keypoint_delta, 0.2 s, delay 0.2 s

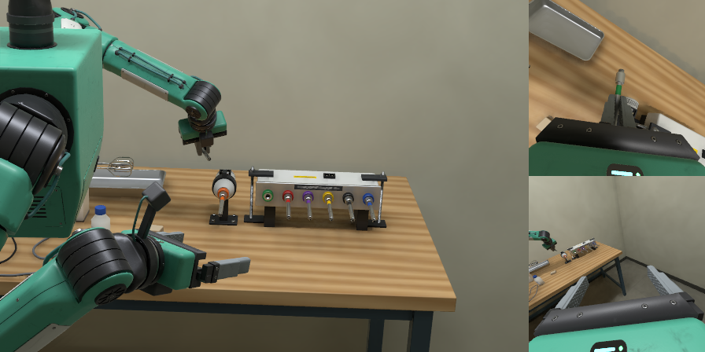R -60 511 1102, 59 24 77, 79 1 -61, 110. L -130 697 2121, -2 78 62, 95 -19 27, 9. Base. Camera 883, 1 34 94, 100 -4 0

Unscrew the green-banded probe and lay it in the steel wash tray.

R500500500 L445521578459502496477495497 B500500500
